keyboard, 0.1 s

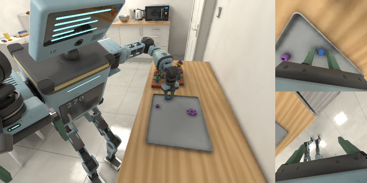R -238 284 171, 0 100 0, -64 0 -77, 110. L 198 628 786, 0 100 -1, 94 0 33, 40. Base. Camera 1429, -3 58 81, 100 5 0

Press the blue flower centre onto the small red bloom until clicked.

-
